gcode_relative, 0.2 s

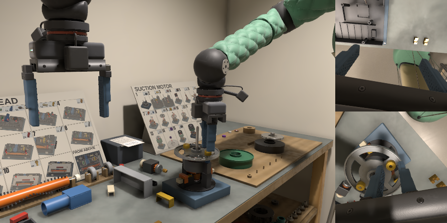R 486 34 976, 0 -1 -100, -90 43 -1, 26. L 456 407 1107, 0 0 -100, 0 -100 0, 110. Base. Camera -29 580 1204, 77 -61 -18, -62 -79 1

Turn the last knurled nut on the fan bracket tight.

T1 G91 G1 X0.9 Y0.0 Z0.2 A0.0 B-0.1 C1.6 S26.3
